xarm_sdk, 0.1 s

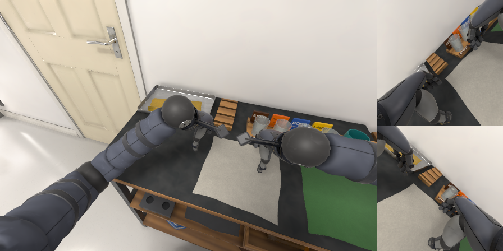R 448 -171 84, 2 0 -100, 100 -9 2, 73, tips 15 3 124, 21 90 125, 4 90 125, -13 90 122, -28 92 108. L 497 8 83, 1 -1 -100, -91 42 -1, 72, tips 15 -3 124, 21 -90 125, 4 -90 125, -13 -91 121, -28 -93 108. Base. Head 7 46. Camera 130 10 521, 69 8 -72, 12 -99 0
right.set_servo_cartesian([448.0, -171.3, 83.5, 178.9, 0.1, 85.0])
right.set_gripper_position(642)
right.move_thumb(14.6, 2.8, 123.9)
right.move_index(20.8, 90.3, 125.2)
right.move_middle(3.5, 90.3, 125.0)
right.move_ring(-12.5, 90.4, 121.8)
right.move_little(-27.8, 91.9, 108.3)
left.set_servo_cartesian([497.2, 8.2, 83.3, -179.2, 0.0, -114.8])
left.set_gripper_position(638)
left.move_thumb(14.8, -3.2, 124.2)
left.move_index(21.0, -90.2, 125.3)
left.move_middle(4.1, -90.4, 125.3)
left.move_ring(-12.8, -91.0, 121.4)
left.move_little(-27.8, -92.7, 108.0)
base.move(0.0, 0.0, 0.0)
head.move(6.9, 45.8)

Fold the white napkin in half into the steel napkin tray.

right.set_servo_cartesian([433.3, -202.6, 65.9, 179.1, 0.2, 85.0])
right.set_gripper_position(647)
right.move_thumb(14.7, 2.7, 123.8)
right.move_index(20.8, 90.5, 125.2)
right.move_middle(3.5, 90.4, 125.0)
right.move_ring(-12.5, 89.7, 121.7)
right.move_little(-27.6, 91.8, 108.8)
left.set_servo_cartesian([481.8, -23.1, 65.8, -179.3, -0.1, -114.9])
left.set_gripper_position(636)
left.move_thumb(14.9, -3.3, 124.2)
left.move_index(21.0, -90.4, 125.3)
left.move_middle(4.1, -90.4, 125.2)
left.move_ring(-12.7, -90.3, 121.8)
left.move_little(-27.9, -92.3, 108.1)
base.move(-0.1, 0.0, 0.0)
